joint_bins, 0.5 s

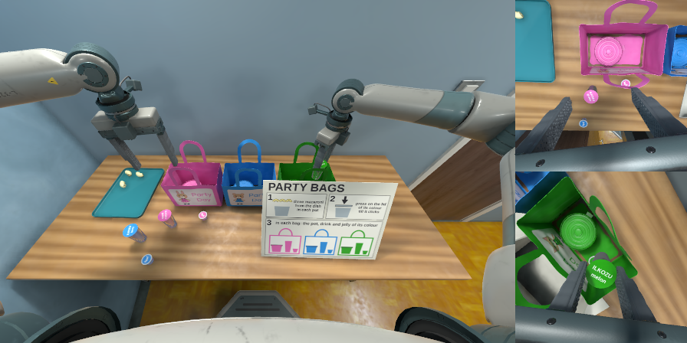R joints 94 45 -96 108 92 -86 17, 583 -238 192, 0 0 -100, 71 -71 0, 46. L joints 112 59 -102 122 -77 90 -109, 495 309 288, 0 0 -100, 16 -99 0, 98. Torso joints 780. Base. Head 0 49. Camera 134 1 663, 66 0 -75, 0 -100 0

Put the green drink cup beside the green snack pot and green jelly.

103 125 121 121 104 147 128 82 128 128 128 128 128 128 128 195 128 128 128 128 128 128
